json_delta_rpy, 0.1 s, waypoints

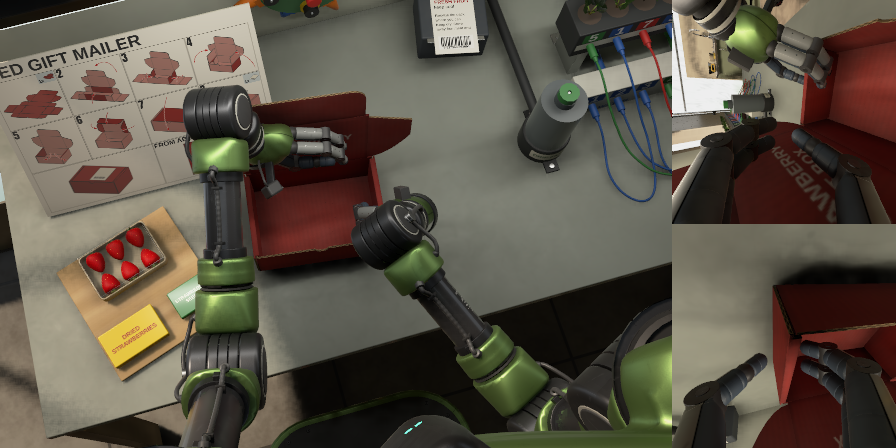R 481 -106 867, 44 16 -88, -3 99 17, 36, tips 0 -27 145, 12 26 146, -12 26 147. L 556 -44 968, -17 -83 -53, 9 52 -85, 17, tips 0 17 146, 12 -16 147, -12 -16 147. Base. Camera 88 78 2168, 29 -8 -95, -27 -96 0

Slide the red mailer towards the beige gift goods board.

{"right": {"position": {"x": -4.7, "y": 0.5, "z": 32.4}, "rotation": {"roll": -0.1, "pitch": -0.1, "yaw": -0.3}, "grip": 0.32, "thumb": {"thumb_x": 0.0, "thumb_y": -2.3, "thumb_z": -0.1}, "index": {"index_x": 0.0, "index_y": 2.5, "index_z": 0.0}, "middle": {"middle_x": 0.0, "middle_y": 2.6, "middle_z": -0.1}}, "left": {"position": {"x": -0.2, "y": 0.1, "z": 0.1}, "thumb": {"thumb_x": 0.0, "thumb_y": 0.3, "thumb_z": -0.2}, "index": {"index_x": 0.0, "index_y": 0.1, "index_z": 0.0}, "middle": {"middle_x": 0.0, "middle_y": 0.1, "middle_z": 0.0}}, "base": {"forward": -0.7, "left": -0.5, "turn_left": 0.0}}
